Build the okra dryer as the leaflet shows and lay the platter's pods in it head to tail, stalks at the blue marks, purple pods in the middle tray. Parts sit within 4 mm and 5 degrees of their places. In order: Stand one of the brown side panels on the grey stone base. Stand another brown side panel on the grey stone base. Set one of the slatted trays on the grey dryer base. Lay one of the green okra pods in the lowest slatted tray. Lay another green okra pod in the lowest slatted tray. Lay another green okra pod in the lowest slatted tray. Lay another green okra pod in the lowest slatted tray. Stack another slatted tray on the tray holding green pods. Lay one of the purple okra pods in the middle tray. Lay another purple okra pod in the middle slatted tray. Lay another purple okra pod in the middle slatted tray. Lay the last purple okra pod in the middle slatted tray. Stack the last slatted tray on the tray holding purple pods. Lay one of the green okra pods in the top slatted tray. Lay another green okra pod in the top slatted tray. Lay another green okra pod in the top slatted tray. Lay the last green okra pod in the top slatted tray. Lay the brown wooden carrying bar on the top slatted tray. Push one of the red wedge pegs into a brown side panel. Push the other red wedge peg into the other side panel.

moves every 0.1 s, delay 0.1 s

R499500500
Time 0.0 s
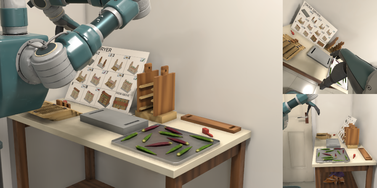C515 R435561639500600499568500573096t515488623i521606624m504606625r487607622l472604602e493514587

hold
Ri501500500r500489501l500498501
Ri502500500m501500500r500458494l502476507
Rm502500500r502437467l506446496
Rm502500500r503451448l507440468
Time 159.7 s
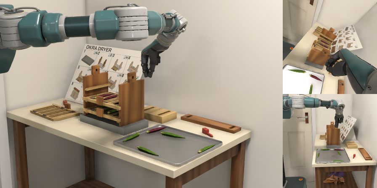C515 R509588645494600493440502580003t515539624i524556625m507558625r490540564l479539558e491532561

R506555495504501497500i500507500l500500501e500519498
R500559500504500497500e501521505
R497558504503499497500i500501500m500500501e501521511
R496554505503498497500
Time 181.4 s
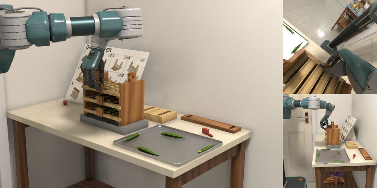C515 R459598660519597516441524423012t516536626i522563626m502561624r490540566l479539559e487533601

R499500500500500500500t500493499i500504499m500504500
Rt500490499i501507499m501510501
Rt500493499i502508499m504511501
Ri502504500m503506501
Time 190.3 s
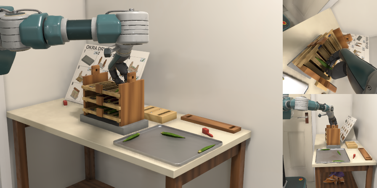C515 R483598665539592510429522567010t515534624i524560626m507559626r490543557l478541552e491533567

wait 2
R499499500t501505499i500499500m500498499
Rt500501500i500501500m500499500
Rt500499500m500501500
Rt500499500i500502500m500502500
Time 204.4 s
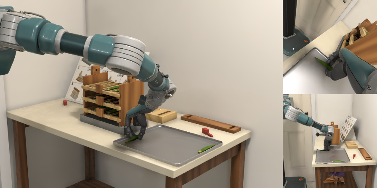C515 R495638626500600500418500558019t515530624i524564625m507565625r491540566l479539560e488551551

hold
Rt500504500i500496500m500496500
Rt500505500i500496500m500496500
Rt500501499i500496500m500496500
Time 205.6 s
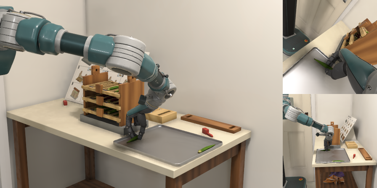C515 R495638626500600500418500558011t515533624i523559625m507560625r490540561l479540555e488551551

R498486500
R497468500501500500500
R496449502502501498500t501507498r499501499l500501499e497479482
R494437503503502497500e495478479
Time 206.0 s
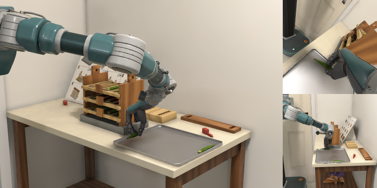C515 R495632626500600500418500558011t515534624i523559625m507560625r490540559l479540553e487548549

R492432506505503496500e493480477
R489432508506504496500r500502499e492482477
R487433512507505495500
R484435515507505494500
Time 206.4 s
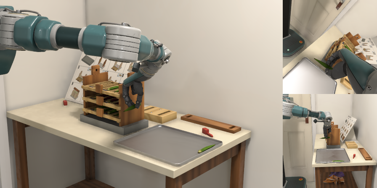C515 R492601629507599508422500562011t515534624i523560625m507560625r490542558l478541552e484538537

R480443523507505494500
R475453532507504494500
R472473544506503495500
R470491553505502496500e514494537
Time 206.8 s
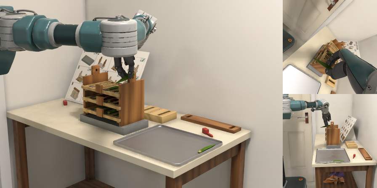C515 R484579641517597517426501567011t515534624i523560625m507560625r490543557l478541552e485535541

R470508559504501498500e516497548
R472518559503501498500e513499554
R477529556
R482535550502500499500m499496498
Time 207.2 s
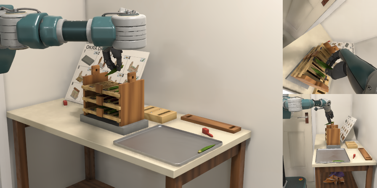C515 R473584665520596521427501569011t515534624i523560625m507560625r490543557l478541552e491534563

R487534535
R492530519
R497518507
hold
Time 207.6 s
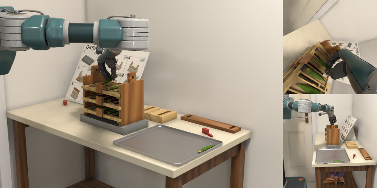C515 R469597678521595522427500568011t515534624i523560625m506559625r490543557l478541552e492539574

hold
hold
R499503500500500499500
R499505499500499498500
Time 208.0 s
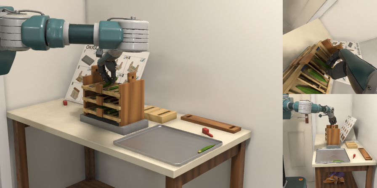C515 R469597678521595522427500568011t515534624i523560625m506559625r490543557l478541552e492539574

R498505499
R498503499
hold
hold
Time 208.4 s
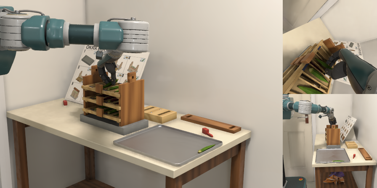C515 R469599678522595522426501568011t515534624i523559625m506559625r490543557l478541552e492540574

hold
Rt500503499i500498499m500498499
Rt501500500i500499500m500499500
Rt500499500i500501500m500501500
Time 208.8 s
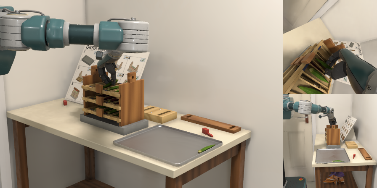C515 R469599678522595522426501568011t515533624i524559625m506559625r490543557l478541552e492540574

Rt500499500i500502500m500502500
Rt500498500i500503500m500503500
Rt500498500i500503500m500503500
Rt500498500r500500502l500500502
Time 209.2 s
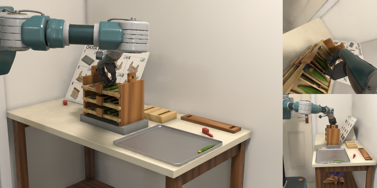C515 R469599678522595522426501568017t516530625i524563625m506562625r490543557l478541552e492540574

Rm500502500l501498503
Ri500501501r500497504l501498503
Rr500498504l500499503
Ri500501500r500500502l500499503
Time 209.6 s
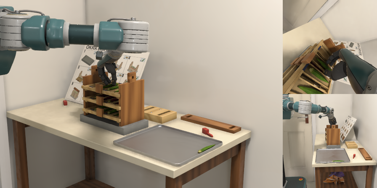C515 R469599678522595522426501568020t515530624i524564625m506564625r490541561l479539556e492540574

Rr500500502l500500502
Rr500500502l501500502
R500491499499501500500r500500502
R502477496499504500500r500500502e501487495
R509463489500512500500l500500501
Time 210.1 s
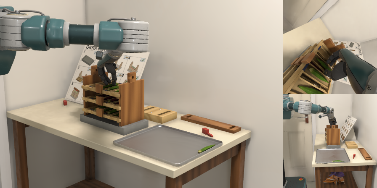C515 R469597678522595521427502569020t516529624i524565625m506564625r490541564l479539559e492538573

R519457479500524500500
R528458472500534501500r500500501
R532465469500538501500
R533474469499539501500
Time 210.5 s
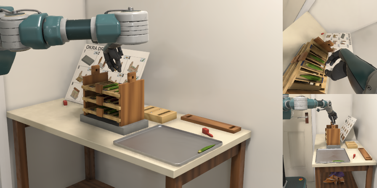C515 R477582670527595514451501587020t516529624i524565625m506564625r490540566l479539560e491531563

R533482470499539502500
R533491470500539502500e495497477
R534500469500538502500e495499481
R535507468500538503500e495501483
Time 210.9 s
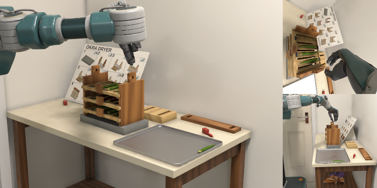C515 R493574654527596496512501599020t516529624i524565625m506564625r490540566l479539560e488529550

R535514467501539503500
R536519467502539503500
R537524466502538503500
R537528465502538503500
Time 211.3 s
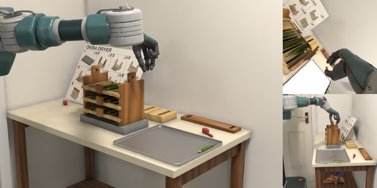C515 R508580640517598486562500578020t516529624i524565625m506564625r490540566l479539560e486532544

R537530465503538503500
R537532465504538502500e499507496
R537533465505539502500e499505497
R536534464505539501500
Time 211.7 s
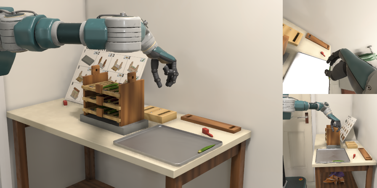C515 R522591627506599484592501540020t516529624i524565625m506564625r490540566l479539560e486535542

R536534464505538500500
R535535464505538499500
R535536465506538498500
R534538466506537498500
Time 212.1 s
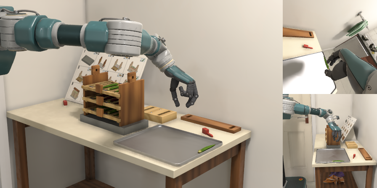C515 R539608610497600492598501478020t516529624i524565625m506564625r490540566l479539560e487539544

R532540467505535497500e506511519
R526538473503529497500
R516531483502519498500
R507521492501510499500
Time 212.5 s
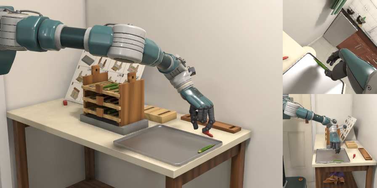C515 R552624598499600499578501437020t516529624i524565625m506564625r490540566l479539560e489544551

R501509497
hold
hold
hold
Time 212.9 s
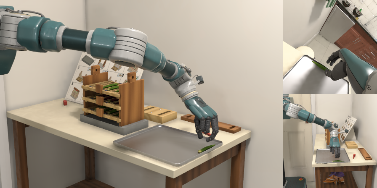C515 R553628597500600500574500433020t516529624i524565625m506564625r490540566l479539560e489545553

hold
R499508500
R500517499500500499500
R500519499
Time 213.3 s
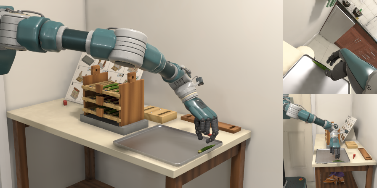C515 R553632596500600500574500433020t516529624i524565625m506564625r490540566l479539560e489547554

R499514500
R497507501
R496502502
R495499503
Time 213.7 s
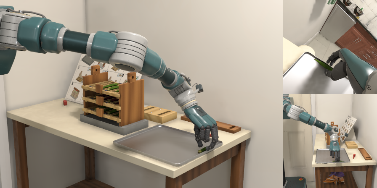C515 R553636597500600500574500433020t516529624i524565625m506564625r490540566l479539560e489548555

R495499503
R496499503
R496499503
R495500503
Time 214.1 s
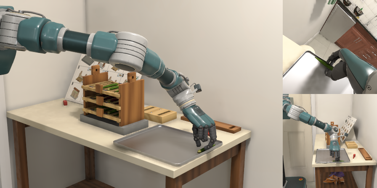C515 R552636598500600500574500433020t516529624i524565625m506564625r490540566l479539560e489548555

R495500503
R495502503
R496504503
R496506503
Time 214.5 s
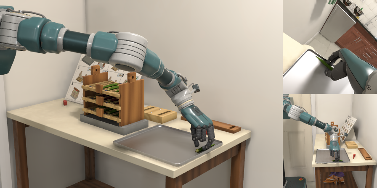C515 R551637599501600500574499433020t516529624i524565625m506564625r490540566l479539560e489549556

R495507503m500501501
hold
hold
Ri500499501
Rm501501502
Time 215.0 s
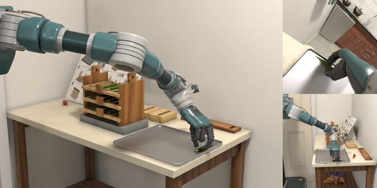C515 R550637599502600500574499433020t516529624i524565626m506565624r490540566l479539560e489549557

R496506501
R494506503
R493506504m500501502
hold
Ri500498500
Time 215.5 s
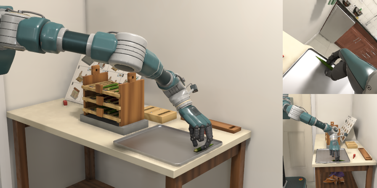C515 R550637600502600500574498433021t516529624i524565626m506565625r490540566l479539560e489549557

R496507501
Ri500498499
Rt499503500i500497499m500500501
Rt499505500i500498499
Rt500505500i499500500m499500500
Rt500505500m500500499
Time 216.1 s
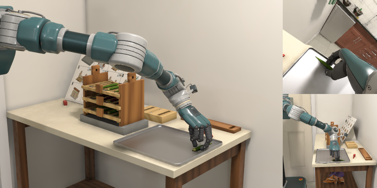C515 R549638601501600500574499433016t514533624i524563625m506565626r490540566l479539560e489550557

Rt501505500
Rt501505500
Rt501505500
Rt501506499
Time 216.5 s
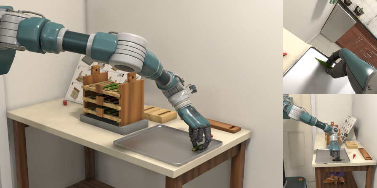C515 R549638601500600501575500433014t514536625i523565625m506565625r490540566l479539560e489550557

Rt501504499
Rt501507497i500497499m500498499r500500498l500500499
Rt501508497i500496499m500497499r500500497l501500497
Rr500500497
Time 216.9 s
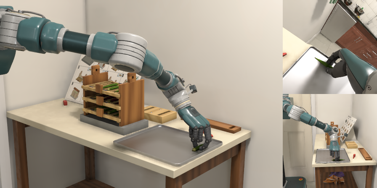C515 R549638601500600501574500433011t514538624i523564625m506564625r490540564l479539558e489550557

Rr500500497l501501497
Rr500500497
Rr500500497l500500498
R498499499r500500497l500500498
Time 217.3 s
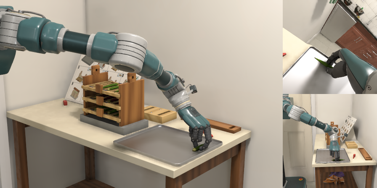C515 R549638601500600501574500433011t514538624i524564625m507564625r490540561l479540555e489550557

R496487502e501492499
R492471507
R483457519500500501500r500501499l500501499
R474452530
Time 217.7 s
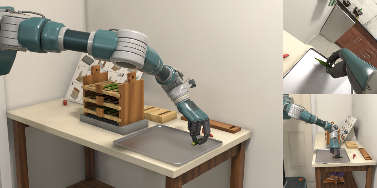C515 R546628604500600500574500433011t514538624i524564625m507564625r490541559l479540553e489545555

R469452538499500502500
R467454540499501502500r499501499l500501499
R467456541499501502500e505486525
R466456541499500503500e504484527
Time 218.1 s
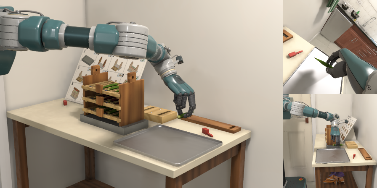C515 R535611619498600500574501433011t514538624i524564625m507564625r490542558l478541552e490542559

R465457541499500504500e504486531
R465457542499500504500
R465460543498500505500e500480541
R465460544498500505500e496465544
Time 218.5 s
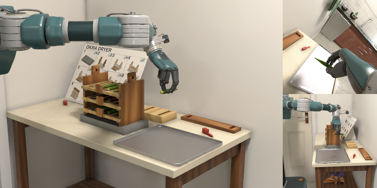C515 R519592638492600498574504433011t514538624i524564625m507564625r490542558l478541552e492533576

R463463544498500505500e490454547
R460466543498501506500e485455546
R455472543498501507500e479456548
R451481541498501507500e475462548
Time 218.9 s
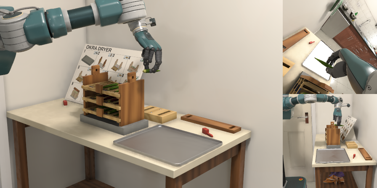C515 R503578657484599495573508432011t514538624i524564625m507564625r490542558l478541552e486514596

R447493538498501507500t501505499i499496499m500497499e477480545
R444505535498502507500e479494543
R444519530498502508500e481503539
R445527526498502508500e483511536
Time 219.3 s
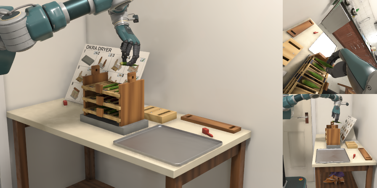C515 R480579672474596493570513429011t514538624i523564625m507564625r490542558l478541552e476508614

R449533522499501508500e487520532
R454535520499501508500
R467532514499501506500
R481526508
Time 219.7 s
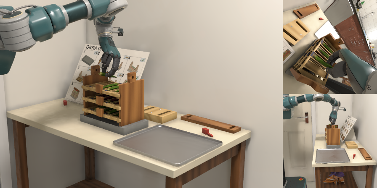C515 R462593680464593491567518428011t514538625i523564625m507564625r490542558l478541552e471517626

R492515502
R497505500
hold
R499499500500500501500
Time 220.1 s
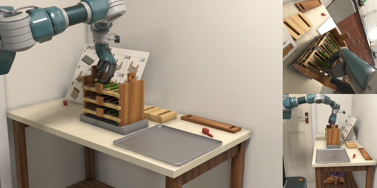C515 R460597681464593491566519428011t514538624i523564625m507564625r490542558l478541552e471520627

hold
R499500499500500500500
hold
hold
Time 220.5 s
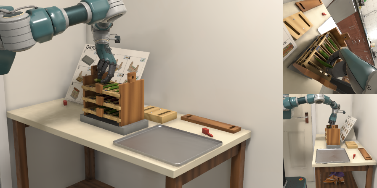C515 R460597681463593491566519428011t514538624i523564625m507564625r490542558l478541552e471520627

R498501501500501499500
R497503502
R497504503
R497503502
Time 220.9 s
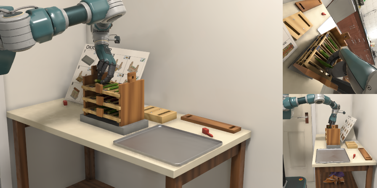C515 R460598681464593491566519427011t514538624i523564625m507564625r490542558l478541552e471521628

hold
hold
hold
R499499500t501503499i500498499m500499499
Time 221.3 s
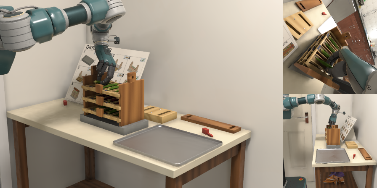C515 R460598682464593491566519427011t514538625i523563625m507564625r490542558l478541552e470521628

R499498500t501500500i500499500m500499500
Rt500499500i500501500m500501500
Rt500499500i500502500m500502500
Rt500498500i500503500m500503500
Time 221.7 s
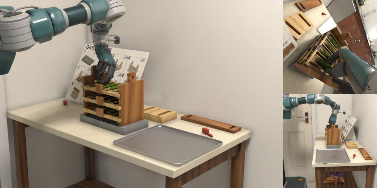C515 R460598682464593491566519427013t514536625i523564625m507565625r490542558l478541552e470521628

Rt500497500i500503500m500503500
Rt500494500i500501500m500501500r500500502l500499502
Ri500499500m500499500r500500504l500499504
R498497499t501494500i500500501m500500501r500499503
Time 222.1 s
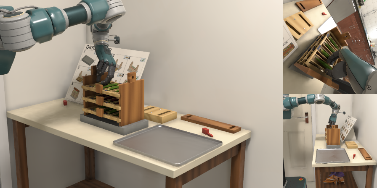C515 R460598682464593491566519427021t514532625i523567625m507567625r490542559l478541553e470521628

R495486499500499499500t501491500i500507501m500506501r500500502l500500503
R489475498500496498500t500486500i500512500m500512500r500500502
R472473498501488496500t500484500i500516500m500516500r500500503l500500502e491478502
R458478496502482495500t500480500i500517500m500517500r500500502l501500501e487476505
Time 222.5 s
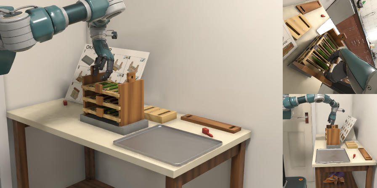C515 R456590681468594489572517432041t517523625i523579626m507579625r490541563l478540557e469515627

R459483488503480495500t498470499i500517500m500517500r500500502l501500501e491477500
R475487476502481494500t500475498i500514499m500515500l501499501
R503489459503484495500t500490499m499509500
R524489446503487496500r500499501
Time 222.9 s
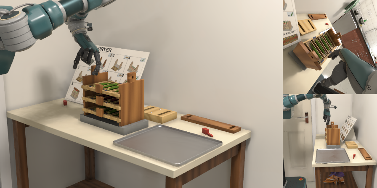C515 R446584671478597486588513455090t515493624i523598625m507598626r490541565l479540559e470505622

R537490441502489497500t500502501l500499501e529485440
R543493444501491497500r500499501e527490435
R548496450502491497500e524498432
R553499456502490497500e521506430
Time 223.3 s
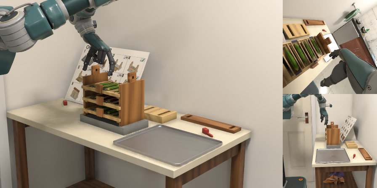C515 R464582648484598487594511469089t515495625i523598625m506599626r490540566l478539560e481501594

R559504465502489497500e516512434
R563509474501488497500
R565513483502487497500e510529450
R567516490502487497500e510539456
